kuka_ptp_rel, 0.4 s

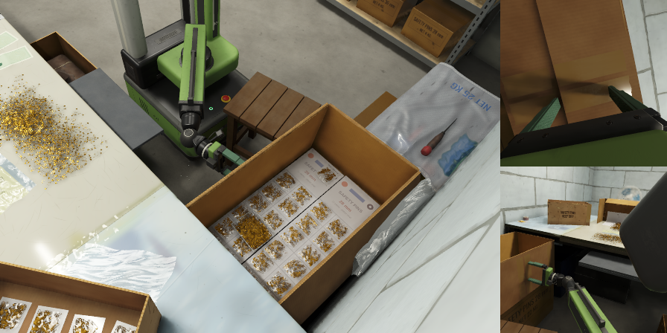R joints 43 8 95 -50 -3, 692 -324 563, 99 13 6, -6 -1 100, 110. Torso joints 48. Camera 1134 -852 1716, -33 42 -85, 70 71 8

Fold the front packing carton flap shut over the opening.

PTP_REL {A1 0.99, A2 -0.4, A3 2.39, A4 -2.45, A5 -1.28}
